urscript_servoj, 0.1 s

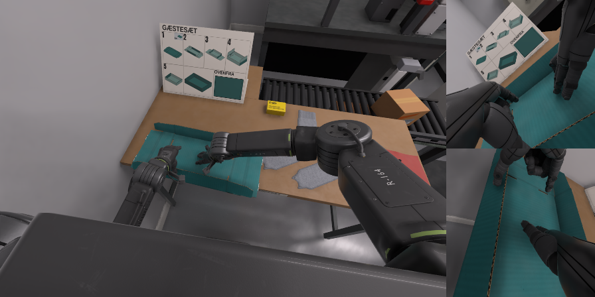R joints 67 4 -111 80 -124 50 -140, 412 88 818, -19 -25 -95, 58 75 -31, 29, tips 48 87 63, 17 125 76, 6 131 82, -25 110 74, -33 102 73. L joints -21 14 -4 120 -1 -49 16, 416 228 853, 23 1 -97, -97 -3 -23, 60, tips 14 9 103, 13 -89 104, 5 -37 62, -8 -33 55, -18 -33 50. Torso joints 819. Base. Head 8 59. Camera 117 10 1474, 51 7 -86, 14 -99 0
servoj([1.1686, 0.0699, -1.9434, 1.3942, -2.1644, 0.8678, -2.4425]) # right
rq_move(164) # right
set_thumb([0.048, 0.087, 0.063]) # right
set_index([0.017, 0.125, 0.076]) # right
set_middle([0.006, 0.131, 0.082]) # right
set_ring([-0.025, 0.110, 0.074]) # right
set_little([-0.033, 0.102, 0.073]) # right
servoj([-0.3630, 0.2379, -0.0661, 2.1013, -0.0232, -0.8544, 0.2818]) # left
rq_move(66) # left
set_thumb([0.014, 0.009, 0.103]) # left
set_index([0.013, -0.089, 0.104]) # left
set_middle([0.005, -0.037, 0.062]) # left
set_ring([-0.008, -0.033, 0.055]) # left
set_little([-0.018, -0.033, 0.050]) # left
set_torso([0.819])
set_base([0.000, 0.000, 0.0000])
set_head([0.1449, 1.0270])

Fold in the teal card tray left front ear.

servoj([1.1636, 0.0462, -1.9485, 1.3498, -2.1093, 0.8859, -2.4865]) # right
rq_move(175) # right
set_thumb([0.048, 0.086, 0.063]) # right
set_index([0.016, 0.125, 0.076]) # right
set_middle([0.008, 0.125, 0.089]) # right
set_little([-0.033, 0.103, 0.072]) # right
servoj([-0.4422, 0.2420, -0.0477, 2.1723, -0.0286, -0.8419, 0.2892]) # left
rq_move(74) # left
set_thumb([0.018, 0.007, 0.103]) # left
set_base([0.000, 0.000, 0.0001])
